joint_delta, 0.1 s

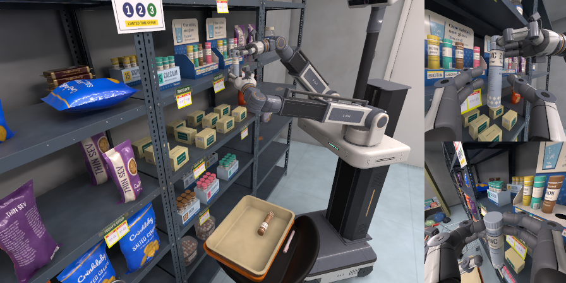R joints -13 132 80 2 -48 93, 651 -24 1516, 96 25 -12, 25 -97 -8, 23, tips 0 -22 129, 12 18 130, -12 18 131. L joints 7 104 194 111 -91 15, 644 16 1448, 1 -94 34, -100 -2 -1, 41, tips 0 30 145, 12 -29 146, -12 -29 147. Torso joints 704. Camera 971 1102 1657, -16 -88 -45, -98 20 -4

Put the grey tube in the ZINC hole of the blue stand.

R506505504508495499486t500511495i500490496m500491496 L541480494509455496501t500501500i500500500m500500500
